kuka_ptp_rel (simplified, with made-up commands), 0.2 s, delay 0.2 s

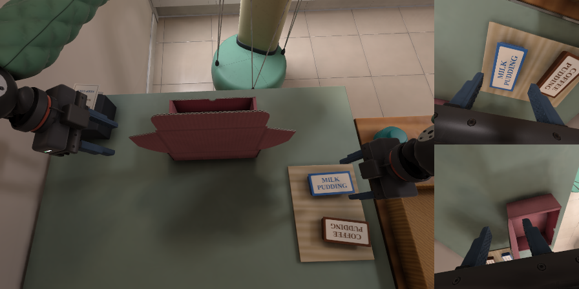R joints 54 0 -17 53 39 -108 -94, 983 -47 190, -18 36 -91, -90 -43 1, 50. L joints 37 48 -37 83 64 -85 -44, 836 472 98, 9 -17 -98, 89 46 0, 72. Torso joints 901. Base. Camera 1041 234 624, -29 -15 -95, -40 92 -2

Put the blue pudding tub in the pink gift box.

R: PTP_REL {A1 -0.08, A2 0.02, A3 0.01, A4 0.23, A5 0.00, A6 -0.09, A7 0.08}
L: PTP_REL {A1 -0.37, A2 -0.76, A3 -0.35, A4 -1.21, A5 -0.59, A6 1.22, A7 -0.53}
L: GRIP(69.0)
